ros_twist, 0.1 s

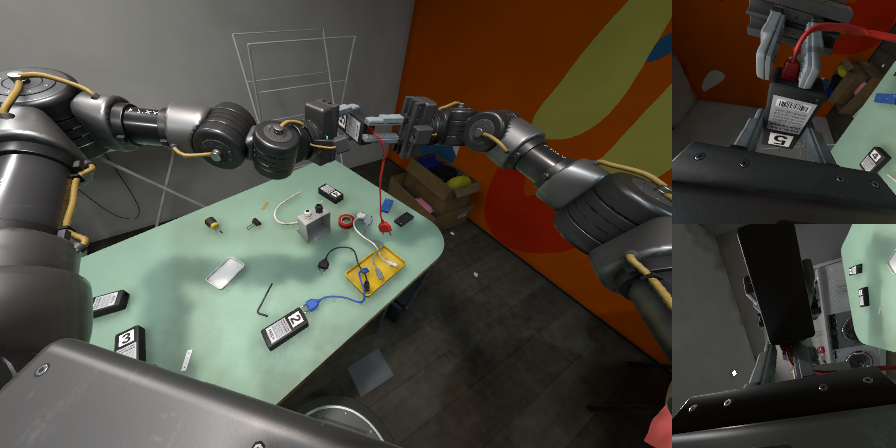R 577 60 423, -51 86 9, -6 7 -100, 22. L 632 110 411, 89 -45 -7, -5 7 -100, 50. Base. Head 14 46. Camera 129 20 613, 67 17 -72, 24 -97 0

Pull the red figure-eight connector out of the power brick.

right_twist: {linear: {x: 0.000, y: 0.000, z: 0.000}, angular: {x: 0.00, y: 0.00, z: 0.00}}
right_gripper: {position: 0.006}
left_twist: {linear: {x: 0.000, y: 0.000, z: 0.000}, angular: {x: 0.00, y: 0.00, z: 0.00}}
left_gripper: {position: 0.040}
cmd_vel: {linear: {x: 0.000, y: 0.000}, angular: {z: 0.00}}
head: {pan: 0.00, tilt: 0.00}
